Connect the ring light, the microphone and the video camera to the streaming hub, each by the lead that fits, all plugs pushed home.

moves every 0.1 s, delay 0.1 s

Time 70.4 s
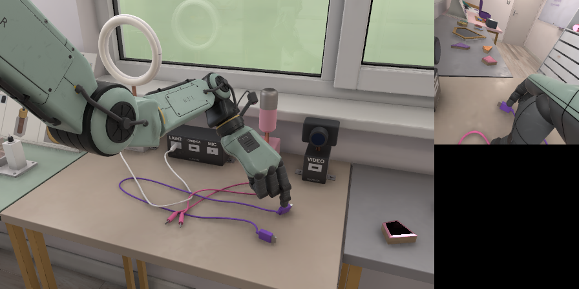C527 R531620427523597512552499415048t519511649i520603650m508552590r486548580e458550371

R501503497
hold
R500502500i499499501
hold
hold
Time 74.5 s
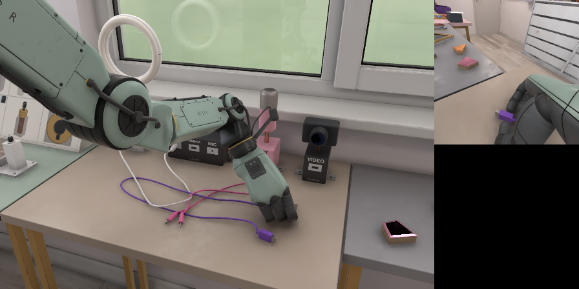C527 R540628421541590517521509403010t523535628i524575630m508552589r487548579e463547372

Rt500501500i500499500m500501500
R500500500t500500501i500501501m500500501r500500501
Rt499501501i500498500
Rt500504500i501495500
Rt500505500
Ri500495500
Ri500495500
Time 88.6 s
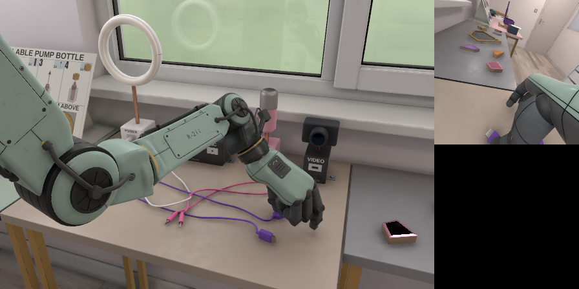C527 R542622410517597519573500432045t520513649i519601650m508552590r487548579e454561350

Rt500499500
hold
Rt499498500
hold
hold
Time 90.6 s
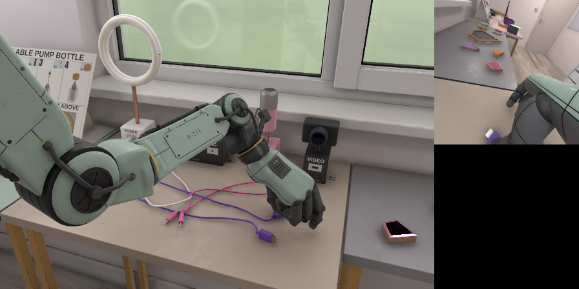C527 R542622410517597519573501432042t520513646i520596644m508552590r487548579e454561350

R498491500500501499500t501510483i502492486
R495492502501504499500t502508489i502491492
R492495503501507499500t501509496i501491498
R489498505501508498500t500505499i500496500
R487502506501509498500t500506500i501496500
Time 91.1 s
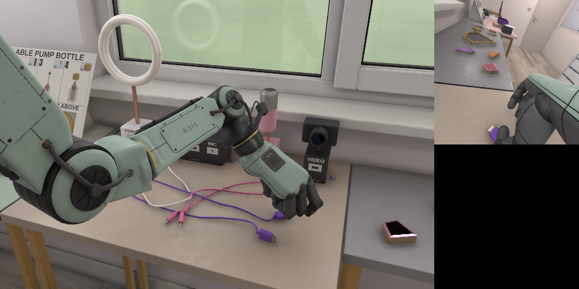C527 R538619412521596519567500426020t522528629i523583631m508552590r487548579e453561351

R487505505502510498500t499496500i500498499m500500499
R488507505502509498500t500498500i500499500m500501500
R489508503501508498500t500501500i500499500
R491508503501507498500t501504500
R494507502501505499500t500500499
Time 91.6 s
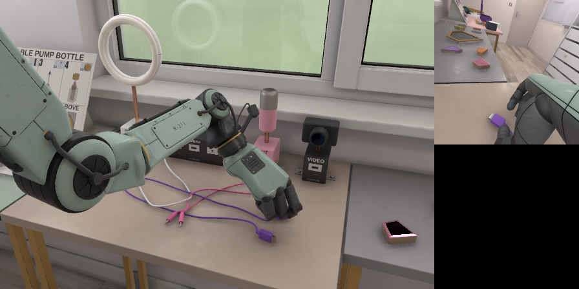C527 R532623414529594517553499415018t522530629i523581630m508553590r487548579e452560355

R496505502t500502499i500497499m500499498r500501499
R498503501500501500500t500502500i500501500m500499500r500500501
Rt500502500i500499500m500500499r499500500
R500500500i500501501m500500501r500500501
hold
Ri500501500
R503502500502503500500t500501501
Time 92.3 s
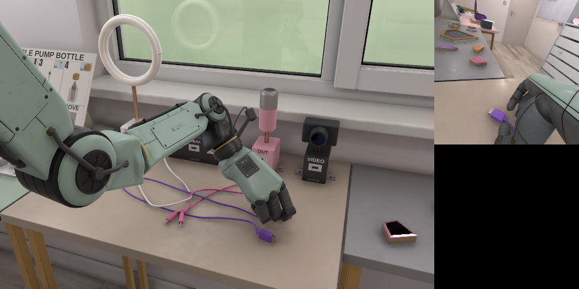C527 R531624414529594517551499414015t522532628i523580631m508552590r487548580e452559356

R509507501506510499500
R511510502507512498500t500501500i500499500
R507510501504507499500
R502508500
R500504500
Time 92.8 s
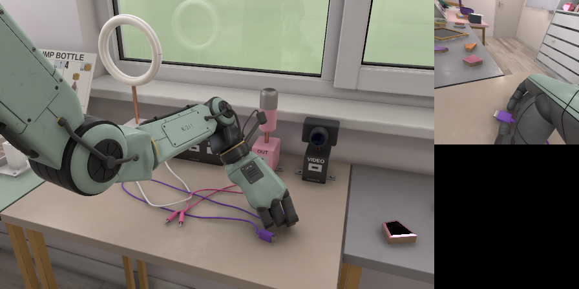C527 R535628415533592520539506408014t522533629i523580630m508552590r487549580e455557360

R500502500
hold
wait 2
Rt500501500i500499500
Rt500504500i500495500
Rt500504500
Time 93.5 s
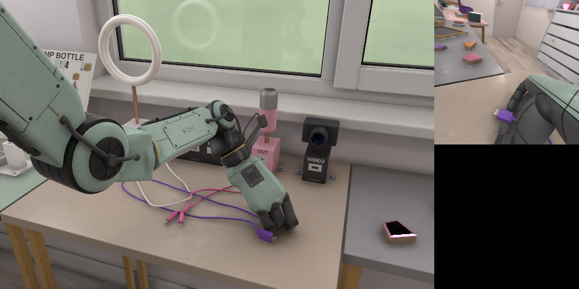C527 R535629415533592520539506408013t522533629i523579630m508552590r487549580e455557360

Rt500504500i501495500
Ri501495500
Rt500502500i501495500
Rt500499499i500499499m500500499r500500499
R500501500t500501498i500498498m500500496r500500496
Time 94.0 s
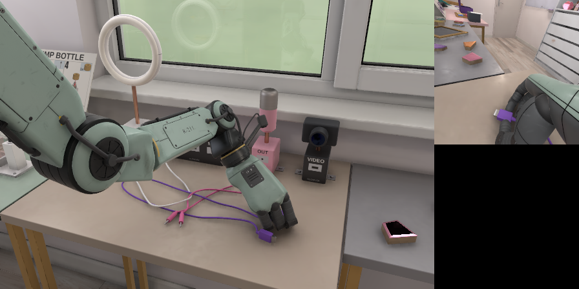C527 R535629415533592520539506408007t522537629i524573631m508552590r487549580e455557360

R500502500
R500502500t500504499i500497499m500500496r500500496
Rm500500496r500500497
R499502500m500500496r500500497
Rt501503499m500500496r500500497
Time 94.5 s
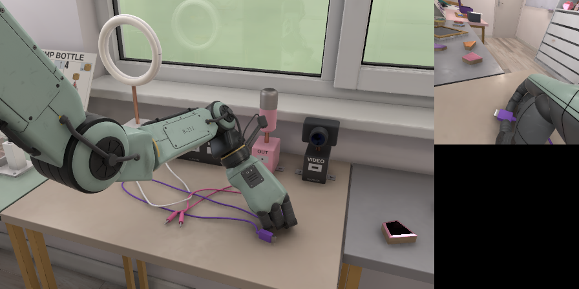C527 R535630415533592520539506408006t522537628i524572630m508552583r487549574e455557360

Rm500500496r500501497
hold
Rm500501498r500501498
hold
R500502500501501500500t501504498i501496499r500501499
R500498500t501510496i502491496m500500501r500501501
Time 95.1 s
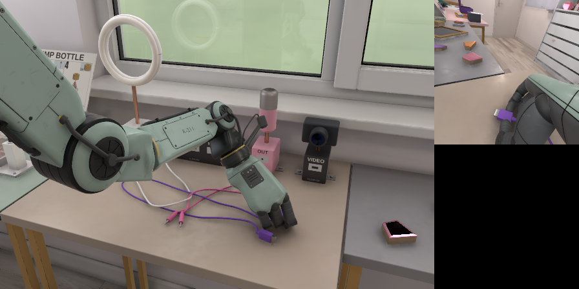C527 R535630415533592520539506408007t522537628i524572630m508553578r487550570e455557360

R500493501500500500500t502517493i503485493r500501500
R504488503500498500500t502518492i503483491m500500499r500501499
R507485507500496500500t502518492i503482491r500501498
R513486512500490499500t502517492m500501498
R520488518500484498500t502513494i503486493m500501497r499500498
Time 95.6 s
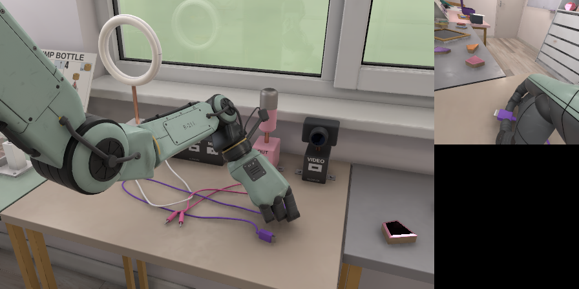C527 R537624417533592522544506410005t522539628i524572631m508553577r487552569e456557360

R524492521500478498500t502509496i502490495r499501498
R525494522500474498500t502511495i502488494m500500499r500500499
R525496522500473498500t502513495i502487493
R525496523500473498500t502515494i503485492
R522497521501478498500t502517492i503483490
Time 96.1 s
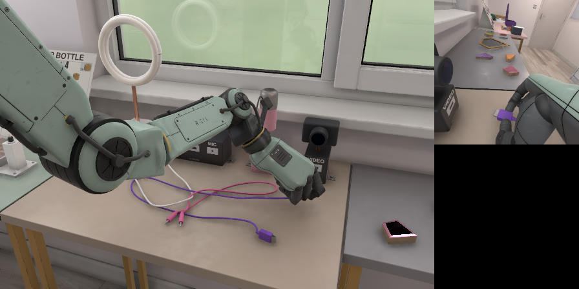C527 R550621430522591534578504438005t523539628i524572631m508554575r486552567e460555359

R517498519501484498500t502519491i503481489
R513499517501490499500
R510501515501494499500i503481489
R507501512
R504501509
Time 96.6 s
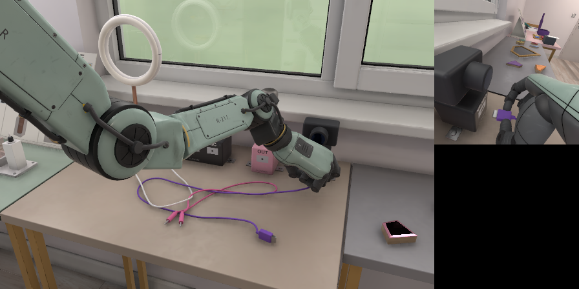C527 R558620440516591539591502458005t522539628i528571631m508554575r486552567e466551363

R502500505
Rt504517491i502482489
R500500500t504513494i501486492
Rt503509497i501490495m500500499r500501499
Rt502508497i502491495r500500499
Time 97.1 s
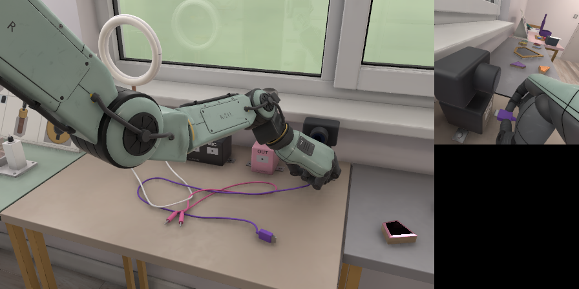C527 R559621442516591539590502457005t523539628i524571631m508554575r486552567e467550364

R500499501m500500501
R501498503500498498500m500500501r500500501
R502497505500496496500
R501499505
R501500504500499499500
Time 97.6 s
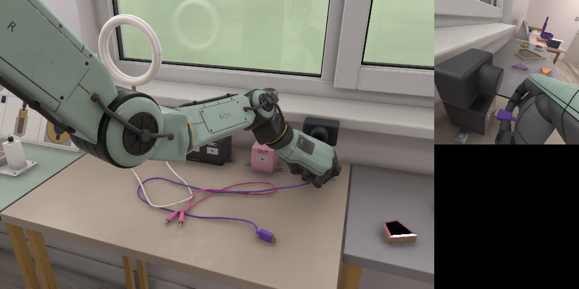C527 R559620443518590539592499461006t523538628i524571631m508554575r486552567e467550365

R502499504
R502500503
R501500502
R501500502t501509497
Rt502511496i502489494
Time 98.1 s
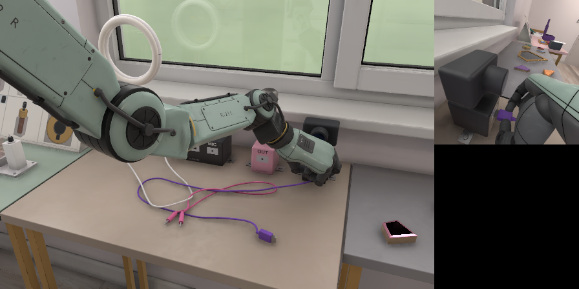C527 R560620445518590539592499461006t523538628i524571631m508554575r486552567e468548366

R500499502t502513495i502487493
R500499502t503515493i503485491
Rt503517492i504483490
Rt503519491i504482489
R501499503
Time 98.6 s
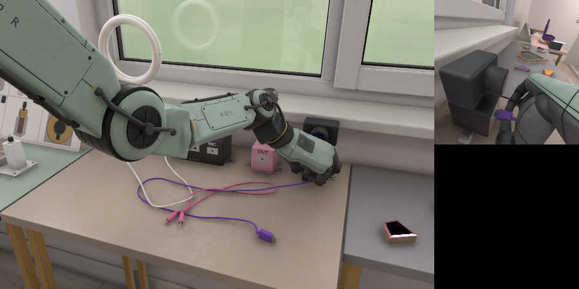C527 R560620445518590539592499461005t523538628i525571631m508554575r486552567e468548366

R501500504
R501499506
R501499507
R501499508
R501499508
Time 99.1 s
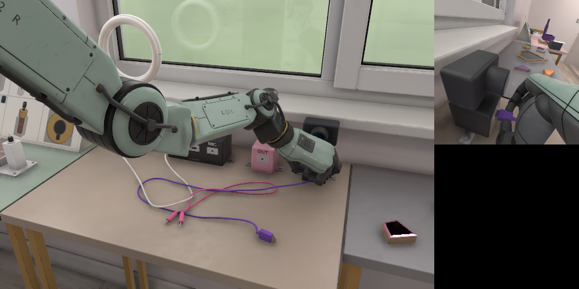C527 R560620446518590539592499461005t522539628i524572631m508554575r486552567e469547368

R502499508
R502499509
R502498510
R501498511
R501499509
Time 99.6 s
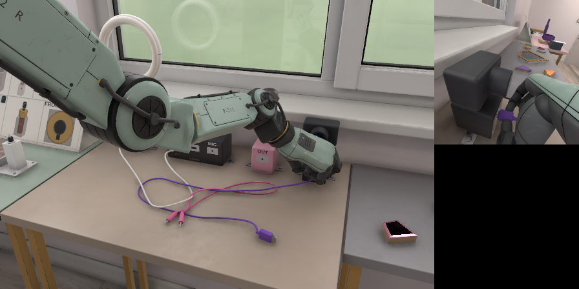C527 R561620447518590539592499461005t521539628i524572631m508554575r486552567e470545369

hold
hold
R499498504
R497498499
R497498499
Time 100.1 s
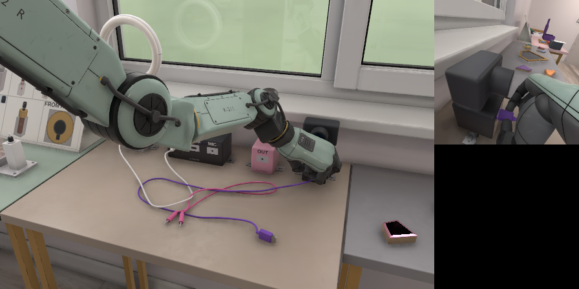C527 R561620447518590540592499461005t522539628i524572631m508554575r486552567e469547368

hold
R498498500
hold
Rt502513494i503485491
R498499501t501505498i501494497
R499499502t500499500i500500501
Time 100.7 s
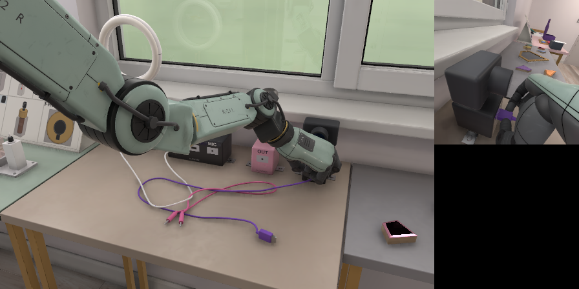C527 R561620447518590539592499461005t523539628i524572631m508554575r486552567e469547368

Ri500501500
Rt500499500
Rt500499500i500500499
Rt501497500i500502499
Rt500494500i499507499m500499504r500498503
